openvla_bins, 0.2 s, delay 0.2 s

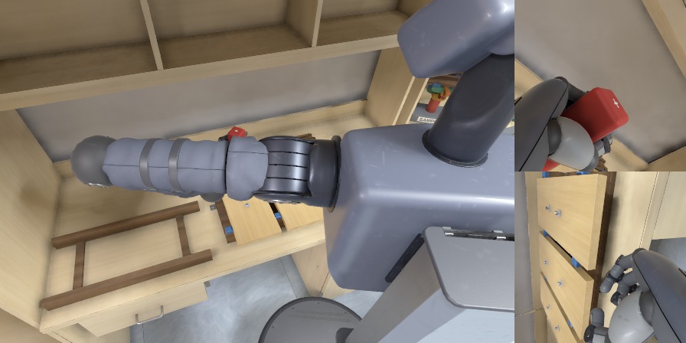R 269 177 897, -91 -38 19, 22 -4 98, 10, tips 18 29 106, 18 65 108, 6 43 74, -10 40 66, -22 39 59. L -33 -107 920, 78 -44 44, 62 56 -55, 3, tips 15 -38 121, 21 -58 123, 4 -54 121, -12 -57 120, -27 -71 109. Base. Camera 1624, 1 -69 -72

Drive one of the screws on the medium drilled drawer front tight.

128 128 128 128 128 128 27 128 128 128 128 128 128 128 128 128 128 128 128 128 128 128 128 128 128 128 128 128 1 128 128 128 128 128 128 128 128 128 128 128 128 128 128 128 128 128 128
